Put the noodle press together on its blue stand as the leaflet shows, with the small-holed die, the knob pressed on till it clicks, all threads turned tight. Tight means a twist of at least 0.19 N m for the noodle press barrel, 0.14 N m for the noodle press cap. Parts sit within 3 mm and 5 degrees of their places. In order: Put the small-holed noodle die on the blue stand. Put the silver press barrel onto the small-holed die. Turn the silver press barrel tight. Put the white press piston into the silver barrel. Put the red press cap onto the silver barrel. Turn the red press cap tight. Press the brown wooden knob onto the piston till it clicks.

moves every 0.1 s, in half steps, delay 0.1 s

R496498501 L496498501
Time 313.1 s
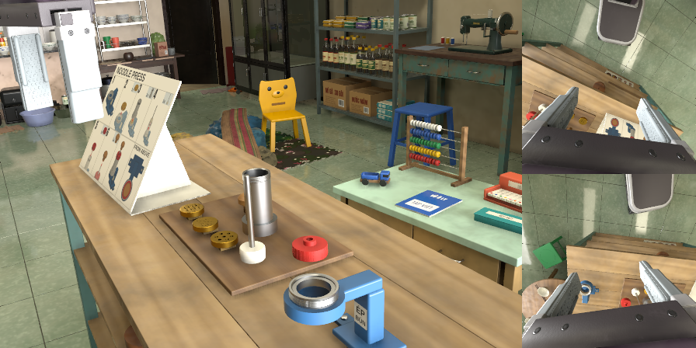C519 R448527380500600500430500571094e387437380 L380527458499600500429500571094e320436451

B500498503
B499494510
B498489519
B498483528
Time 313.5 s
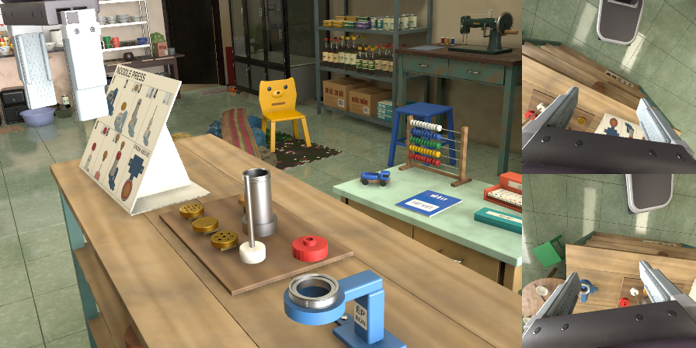C519 R450527382500600500428500569094e390437381 L380527459499600500427500569094e320436449

B498476537
B497471546
B497467554
B497463560
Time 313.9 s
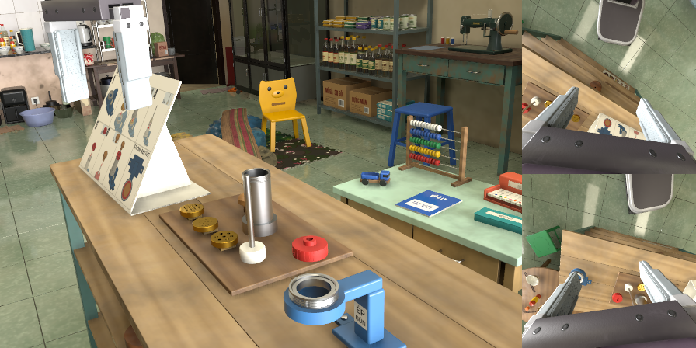C519 R460527392500600500419500558094e400437382 L380527458499600500419500558094e322436440

B496459566
B496456571
B496453576
B497452577
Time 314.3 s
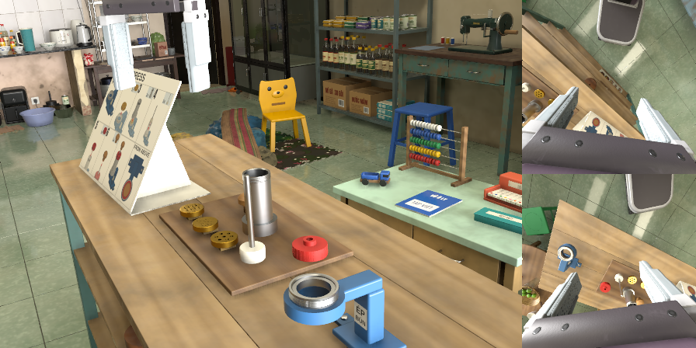C519 R472527409500600500408500540094e416437388 L379527457500600500408500539094e327436427

L500500500 B497451579
B496451580
B496452578
B497453577
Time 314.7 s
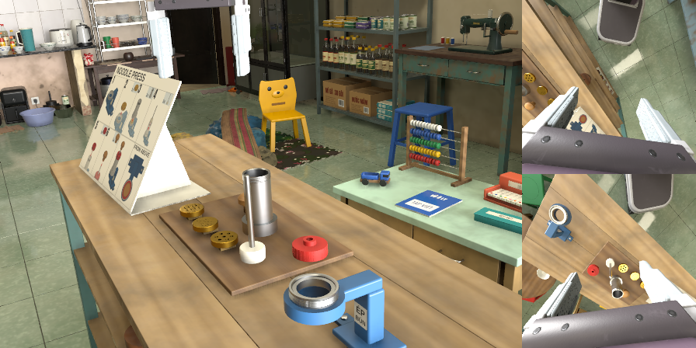C519 R481527432500600500401500516094e431437397 L380527456499600500401499516094e336436415

B497455574
R498498500 B496457568
B496461563
B497465557
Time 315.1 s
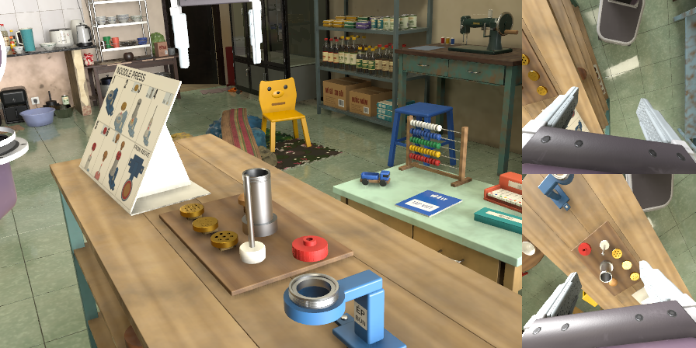C519 R484527453500600500400500495094e443437409 L380527455499600500400499494094e345436405

B497469550
B497474542
B498480533
B499485524
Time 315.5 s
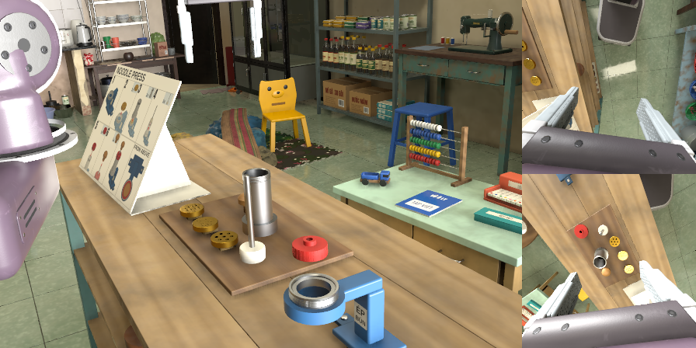C519 R483527467500600500402500482094e448437417 L380527455499600500402499481094e352436401

B499491515
hold
hold
R495500497 B500500500
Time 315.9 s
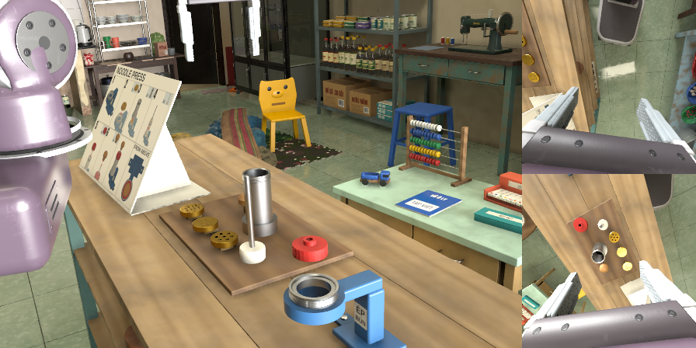C519 R482527470500600500402500479094e449437419 L380527455500600500402499478094e354436400

R491518506500498500500
R483542516500496500500
R474566522502494500500
R465582526502490500500
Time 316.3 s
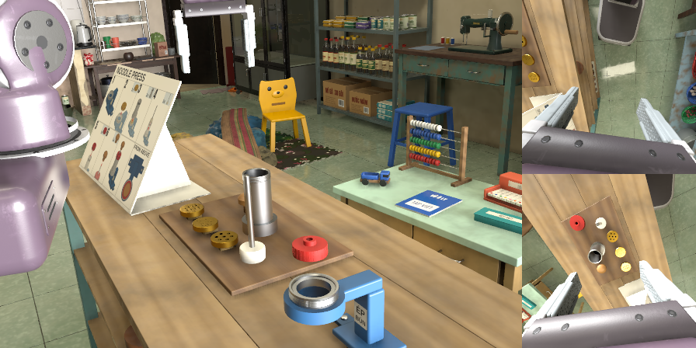C519 R479536473500600500403500476094e450439424 L380527455499600500402499478094e354436400

R463592526500488500500
R465594526502486500500
R470596523502484500500
R474598520502484500474
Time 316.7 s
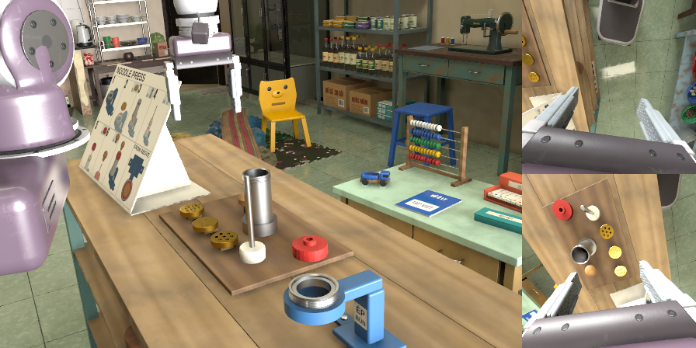C519 R472557479500600499406500466094e453448438 L380527455500600500402500478094e354436400

R475600518502484500500
R479600515502482500500
R482598510502484500500
R485596507504486499500
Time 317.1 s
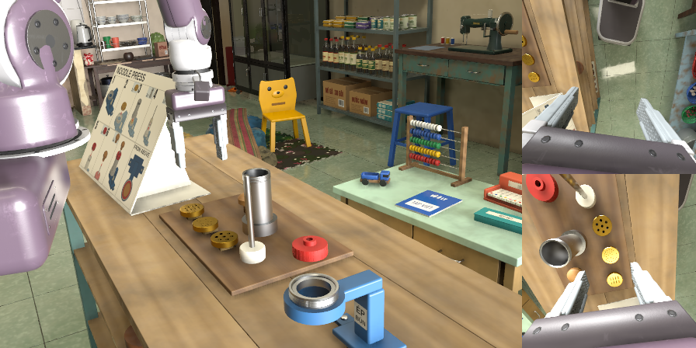C519 R468580483500600499411500455068e455463451 L380527455500600500402499478094e354436400

R489584504504486499500
R494568501502488500500
R496548499502492500500
R498530498502496500500
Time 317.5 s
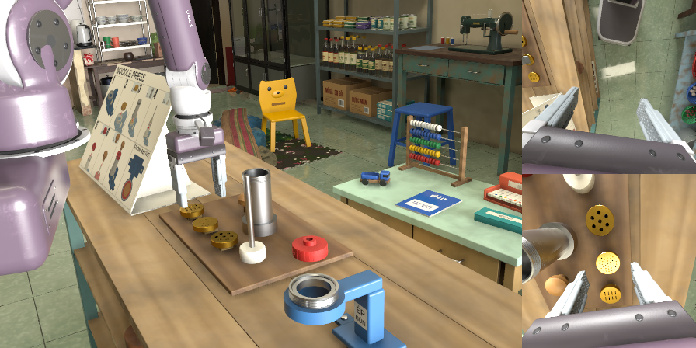C519 R466596484500600499415500447068e456475458 L380527455500600500402499478094e354436400

R498512498502498500500
hold
hold
R500498498
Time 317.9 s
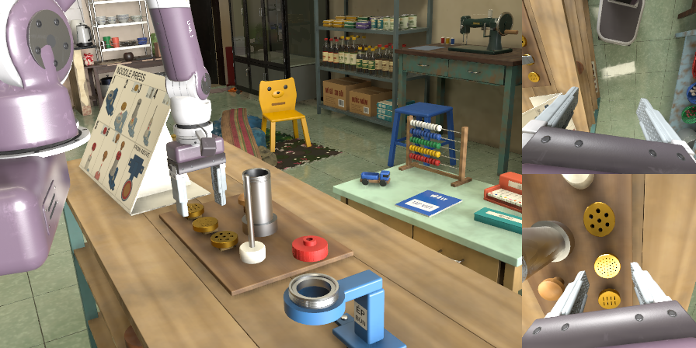C519 R466598484500600500415500447068e456476459 L380527455500600500402499478094e354436400

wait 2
R500496498
R497494497
R497496497
hold
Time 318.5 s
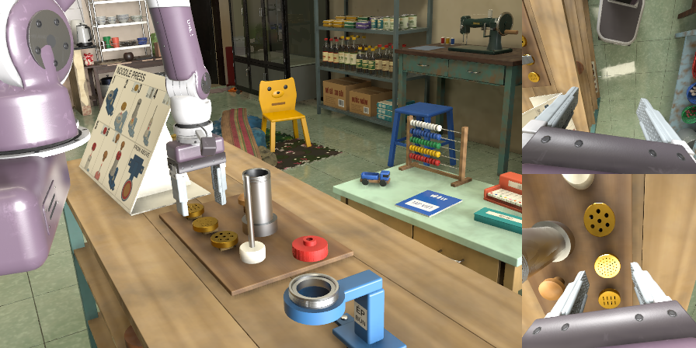C519 R466597484500600500415500447068e456476459 L380527455500600500402499478094e354436400

hold
hold
R502516502
R503532503
R502540500
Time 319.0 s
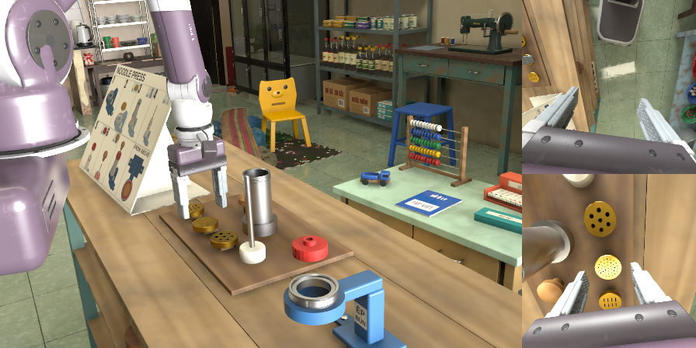C519 R467601485500600500415500447068e457480460 L380527455500600500402500478094e354436400

R500536498
R500520498
R497504497
R497498497
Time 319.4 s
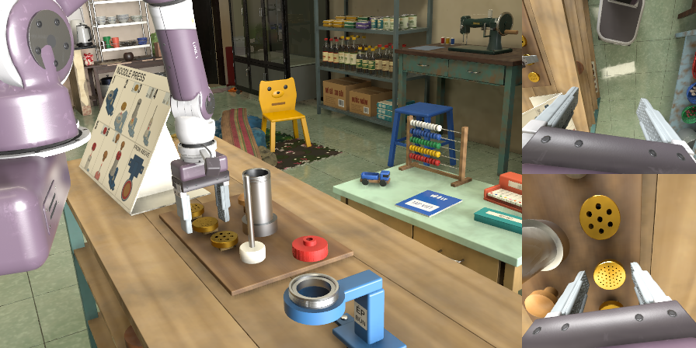C519 R467607485500600500415500447068e458484462 L380527455500600500402499478094e354436400

hold
R500498498500500500460
R500498498500500500460
R500498498500500500460
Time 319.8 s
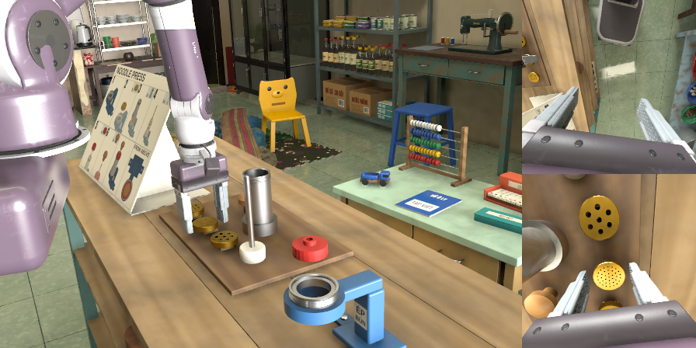C519 R467607485500600500415500447048e458484462 L380527455500600500402499478094e354436400

R498498498500500500490
R498498498500500500490
R500498498500500500490
hold
hold
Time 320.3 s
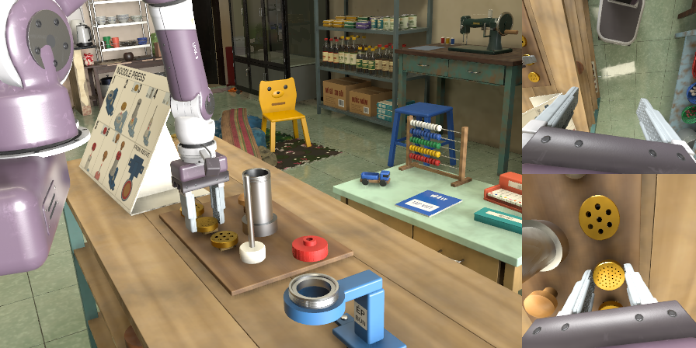C519 R467607485500600500415500447048e458484462 L380527455500600500402499478094e354436400

hold
hold
R499476494
R497454486502498500500
R496440464
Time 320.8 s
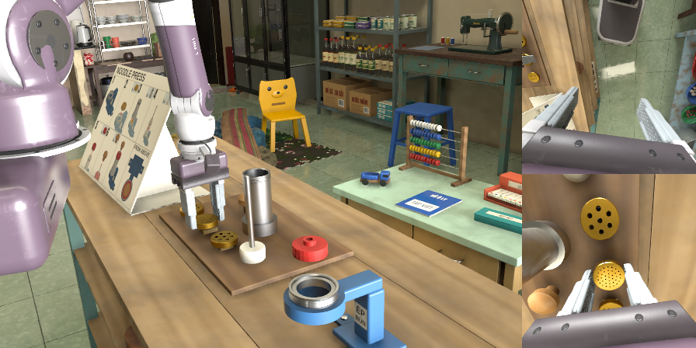C519 R467602484500600501416500446048e457480460 L380527455500600499402499478094e354436400

R499438437500498500500
R503448418498496500500
R508458404498494500500
R517466398498494500500
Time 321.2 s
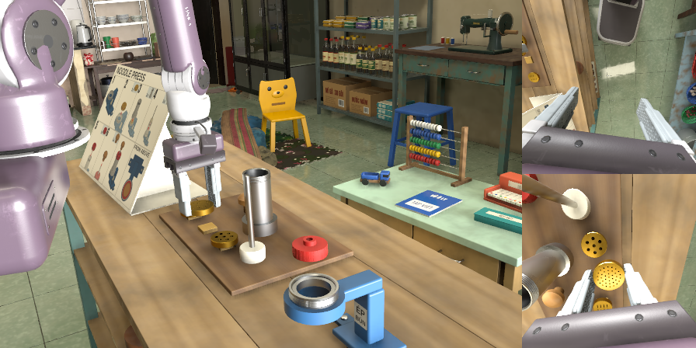C519 R468591467500600501417501444048e459466450 L380527455500600499402499478094e354436400

R523474397498494500500
R530476400498494500500
R536476400498494500500
R542478401500494500500e541478426 Le502500500
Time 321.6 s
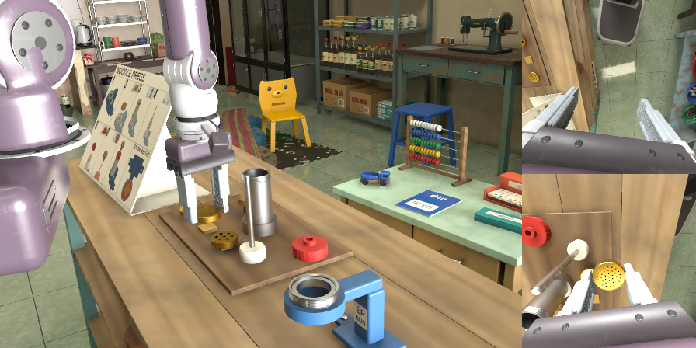C519 R474586445500600500420500440048e468460438 L380527455500600499402499478094e354436400

R547478404500492500500e537482416
R552474407500492500500e526482409 Le500502498
R555472411498492500500e521482408
R555472413500494502500e521484414
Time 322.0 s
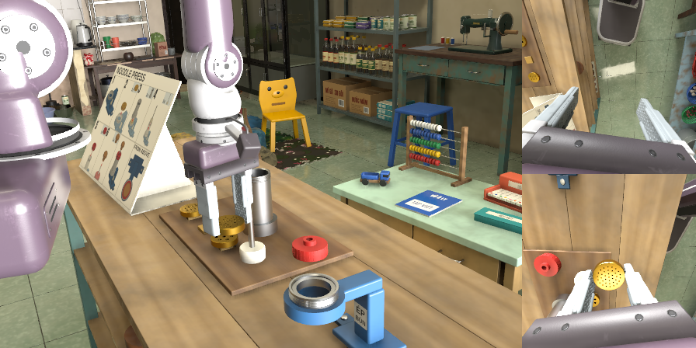C519 R485581425500600500424501435048e475455419 L380527455500600500402500478094e354437400

R557476410500494500500e519488418
R556480408500494498500e519490424
R554482407498494500500e518492429
R554482409498494500500e514494434
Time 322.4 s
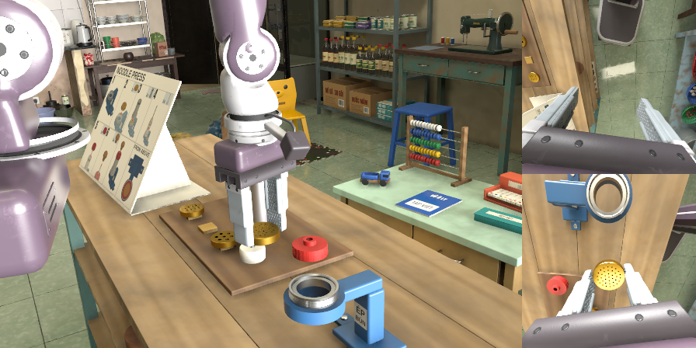C519 R497577406500600502427501432048e479453402 L380527454500600499402500478094e354437400

R553482411498494498500e512496442
R545484423498496498500e510498451
R536486437e507500464
R525490456498498498500e505502476
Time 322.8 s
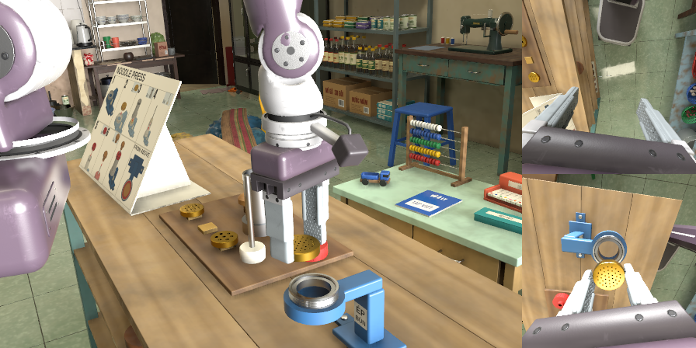C519 R507574389500600501429501430048e481452390 L380527454500600500402499478094e354437400

R517494472e503502485
R507496486e503502493
Re502500500
R500496500
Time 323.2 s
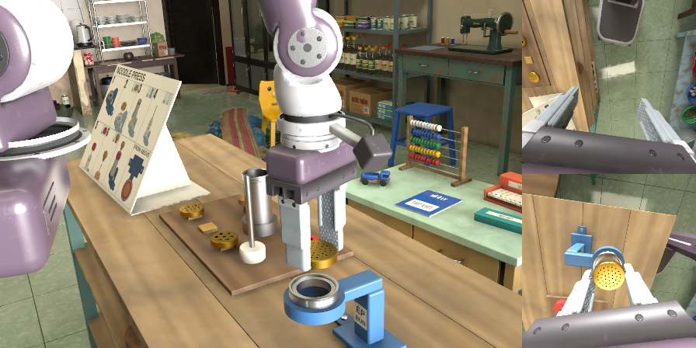C519 R509573386500600501429500429048e481453388 L380527454500600500402500478094e354436400

hold
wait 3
R496498501
hold
hold
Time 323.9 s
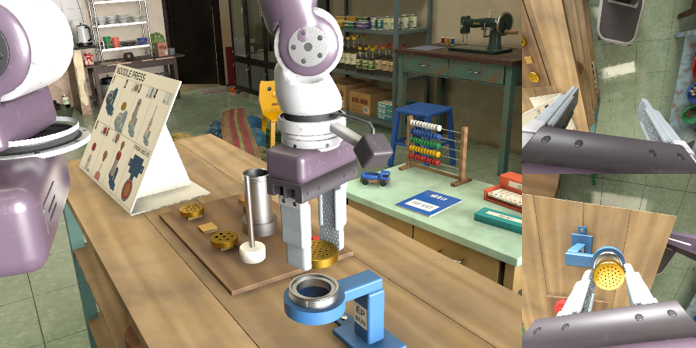C519 R509573386500600500429500429048e481452388 L380527454500600500402499478094e354436400

hold
R497502505
R496508509
R496518509
R495526505
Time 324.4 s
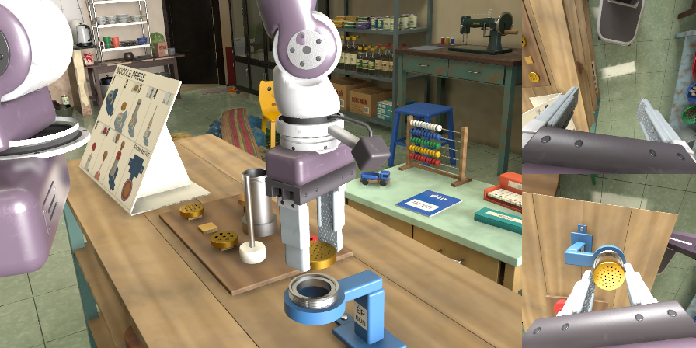C519 R509575387500600500429500429048e483454389 L380527454500600500402499478094e354436400

R497528503
R498526500
R498518498
R496512499
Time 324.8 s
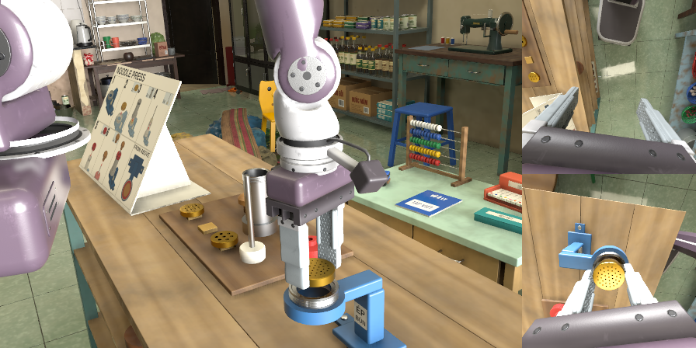C519 R509581388500600501429500429048e487459389 L380527454500600500402499478094e354436400

R498506500500504500500
R498504500500508500500
R498504500500510500500
R498502498500510500500
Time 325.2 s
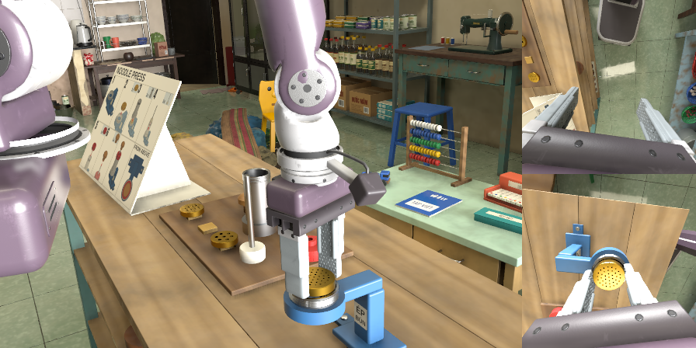C519 R509584388500600501427500432048e488460389 L380527454500600500402499478094e354436400

R498500498500508500500
hold
hold
R498500500500500500522
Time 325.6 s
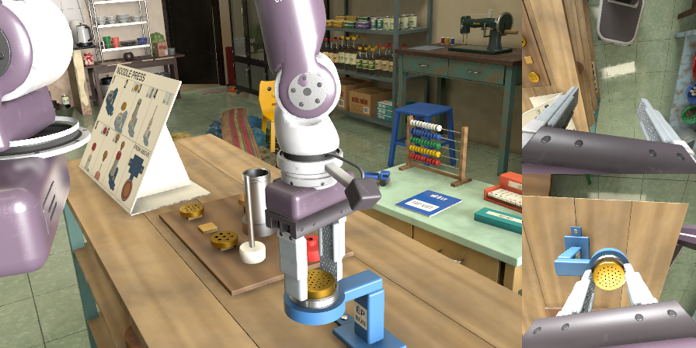C519 R509584388500600500424500435048e488460389 L380527454500600500402499478094e354436400

hold
hold
hold
R498494500
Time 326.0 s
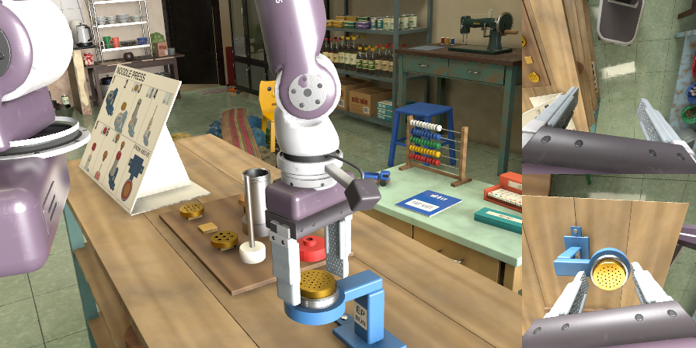C519 R509584388500600500424500435070e488461389 L380527454500600500402499478094e354436400

R498476500500498500500
R497458507
R493452526500496500500
R492456547500494500500
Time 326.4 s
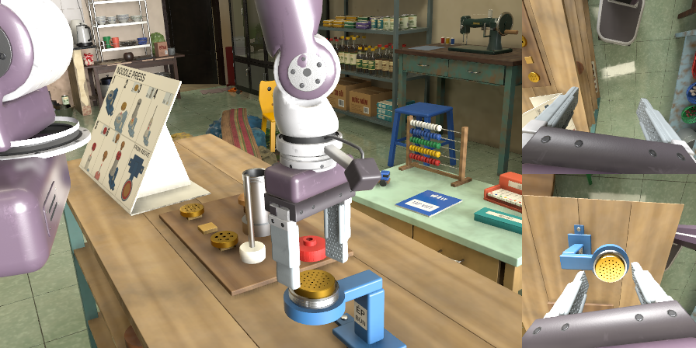C519 R508577390500600500425500434070e483455391 L380527454499600500402499478094e354436400

R489466574500494500500
R488476597500494500500
R484482606500492502500
R484482606502490502500
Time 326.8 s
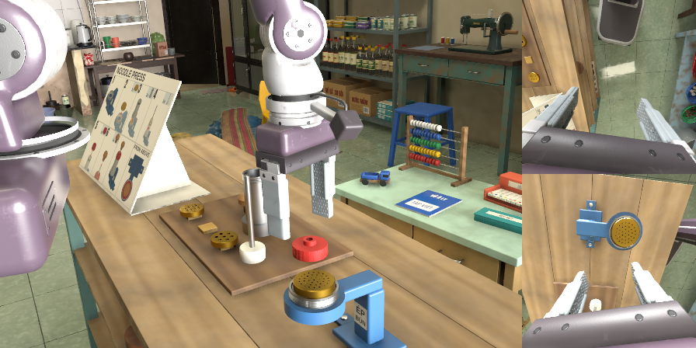C519 R506571409500600499428499430070e478451404 L380527454499600500402499478094e354436400

R484482606502490502500
R484484606502488500500
R484486608504488499500
R484486608504488501500
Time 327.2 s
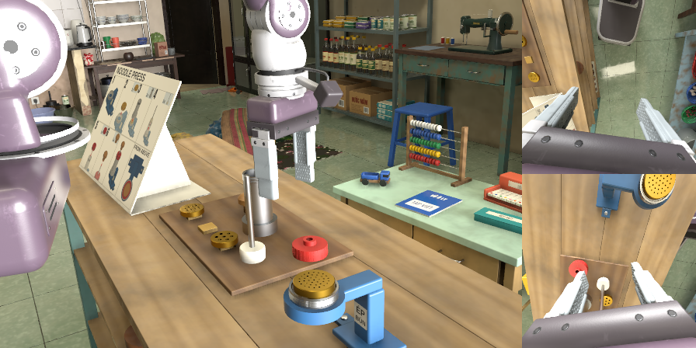C519 R503568433501600499435500424070e473450416 L380527455499600500402499478094e354436400

R482488608502488502500
R482490608502490502500
R482496606502490502500
R479504605502490502500
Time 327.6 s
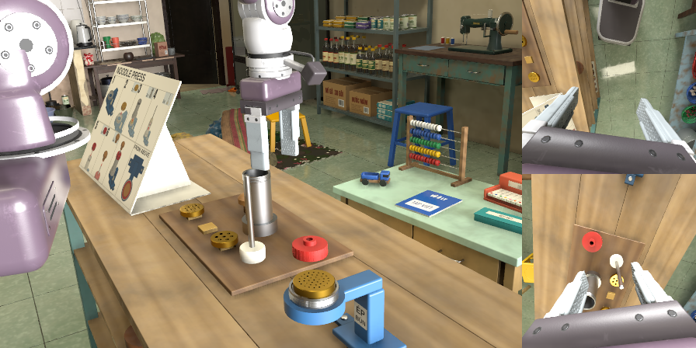C519 R500566457500600499441499419070e470453428 L380527455500600500402499478094e354436400

R474520598502490500500
R470534590504492499500
R473540575504494501500
R475538556502494502500
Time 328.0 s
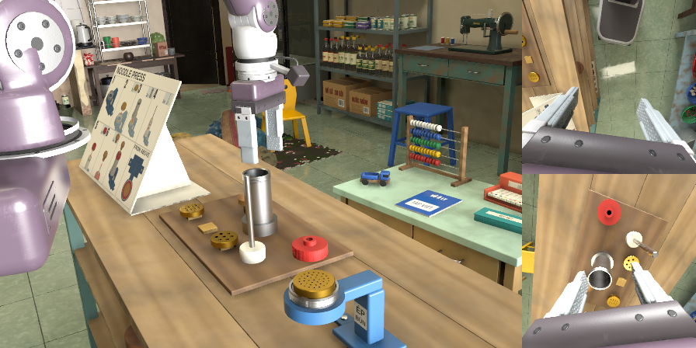C519 R495572476500600499446499416070e468462441 L380527455500600500402499478094e354436400

R482528539502496500500
R487518523
R492508510502498500500
hold
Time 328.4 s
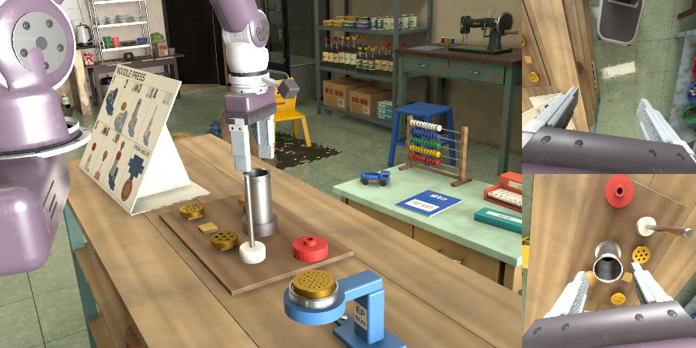C519 R492577483500600499448500414070e467466446 L380527455500600500402499478094e354436400

hold
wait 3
R499498496
hold
R499496496
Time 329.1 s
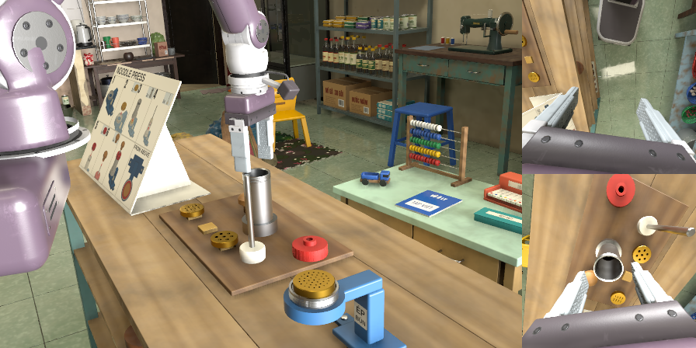C519 R492577482500600500448500414070e467466446 L380527455500600500402499478094e354436400

hold
hold
R500514498
R500532500
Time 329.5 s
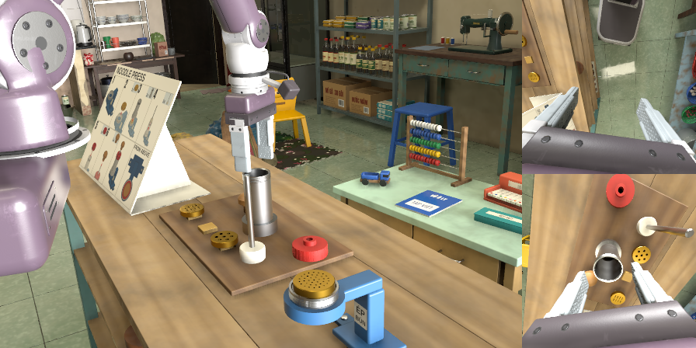C519 R493577482500600500448500414070e468467446 L380527455500600500402499478094e354436400

R500546498
R500552498
R500546498
R497536497
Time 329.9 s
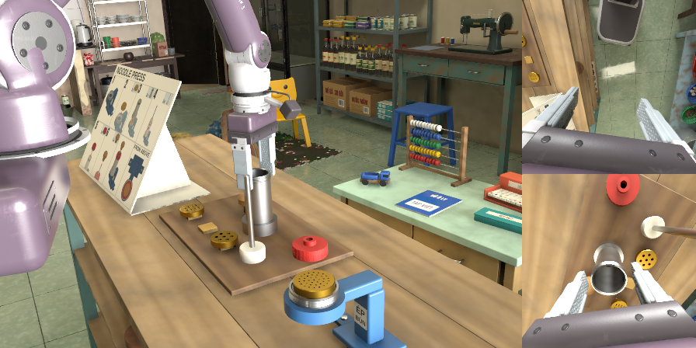C519 R493588483500600500448499414070e470475450 L380527455500600500402499478094e354436400

R497520497
hold
hold
R497496497502500500460
